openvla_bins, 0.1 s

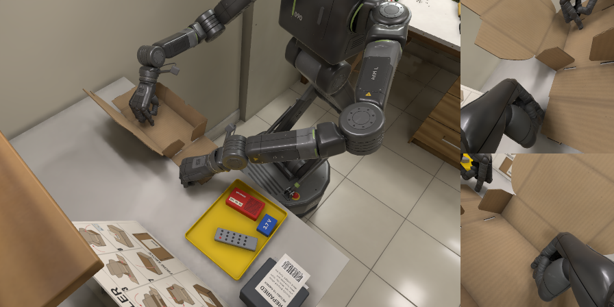R -275 -111 1085, 9 72 69, -43 65 -63, 0, tips 21 44 80, 17 51 125, 6 43 74, -10 40 66, -22 39 60. L -116 79 953, -15 57 81, 98 15 8, 0, tips 21 -44 81, 17 -49 125, 6 -43 74, -10 -40 66, -22 -39 60. Base. Camera 1664, 1 -58 -81

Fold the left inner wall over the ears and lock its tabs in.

128 128 128 128 128 128 0 128 128 128 128 128 128 128 128 128 128 128 128 128 128 128 132 125 130 128 126 124 0 128 128 128 128 127 128 128 128 128 128 128 128 128 128 128 128 128 128
